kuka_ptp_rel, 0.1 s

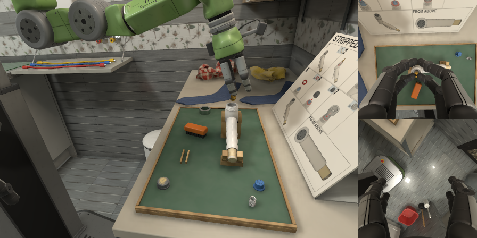R joints 6 -46 82 81 127 145 158, 404 -212 137, 11 6 -99, 76 -65 5, 126, tips 18 -74 147, 18 74 147, -18 74 147, -18 -74 147. L joints 9 -2 84 25 144 108 -124, 622 285 170, 31 7 -95, 16 -99 -2, 0, tips 18 7 146, 18 -6 146, -18 -11 146, -18 7 147. Torso joints 742. Base. Camera 686 -239 360, -38 80 -47, 92 39 -7

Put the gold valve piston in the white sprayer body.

R: PTP_REL {A1 0.00, A2 -0.10, A3 0.02, A4 0.10, A5 0.00, A6 0.00, A7 -0.01}
L: PTP_REL {A1 0.03, A2 -0.61, A3 -0.16, A4 0.40, A5 0.28, A6 -0.54, A7 0.25}
